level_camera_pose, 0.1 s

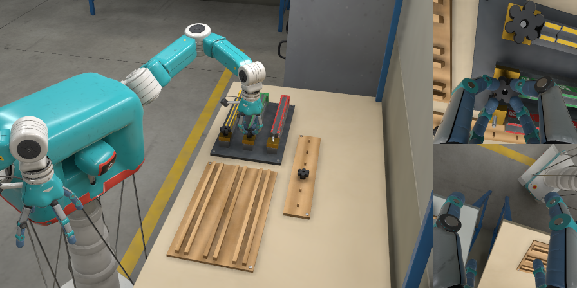R -354 727 769, 0 100 0, 64 1 77, 126, tips 0 -73 123, 72 0 123, 0 72 123, -72 0 123. L 111 922 1443, 0 100 1, -70 -1 71, 27, tips 0 19 121, 19 0 122, 0 -22 122, -19 0 122. Base. Camera 1871, 0 56 83, 100 0 0
R412682442500600500564501577126t500500500i500500500m500500500r500500500 L528730611500600501430499571027t500500500i500500500m500500500r500500500 B500500500

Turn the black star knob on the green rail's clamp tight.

L528730611500600501426499568041t500511503i511500501m500492502r489500501
